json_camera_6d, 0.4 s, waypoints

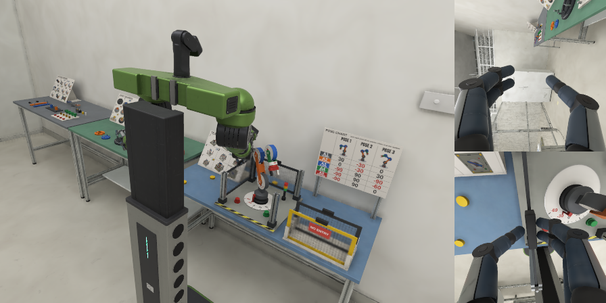R 87 66 1852, -2 92 39, 81 24 -53, 18, tips 0 -17 145, 12 18 146, -12 17 147. L -646 -81 1693, -66 -28 70, -1 93 36, 49, tips 0 34 146, 12 -33 146, -12 -32 146. Base. Camera 1842, 6 -91 -41
{"right": {"position": [0.087, 0.066, 1.852], "rotation": [0.583, -0.306, 0.752, 0.812, 0.237, -0.533], "gripper": 0.018, "thumb": [0.000, -0.017, 0.145], "index": [0.012, 0.018, 0.146], "middle": [-0.012, 0.017, 0.147]}, "left": {"position": [-0.646, -0.081, 1.693], "rotation": [0.751, -0.229, 0.620, -0.015, 0.932, 0.363], "gripper": 0.049, "thumb": [0.000, 0.034, 0.146], "index": [0.012, -0.033, 0.146], "middle": [-0.012, -0.032, 0.146]}, "base": [0.000, 0.000, 0.000]}

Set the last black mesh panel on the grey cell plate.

{"right": {"position": [0.087, 0.050, 1.845], "rotation": [0.584, -0.306, 0.752, 0.812, 0.237, -0.533], "gripper": 0.030, "thumb": [0.000, -0.023, 0.146], "index": [0.012, 0.023, 0.146], "middle": [-0.012, 0.022, 0.147]}, "left": {"position": [-0.646, -0.082, 1.693], "rotation": [0.751, -0.230, 0.620, -0.015, 0.932, 0.363], "gripper": 0.049, "thumb": [0.000, 0.034, 0.145], "index": [0.012, -0.033, 0.146], "middle": [-0.012, -0.033, 0.146]}, "base": [0.000, 0.000, 0.000]}
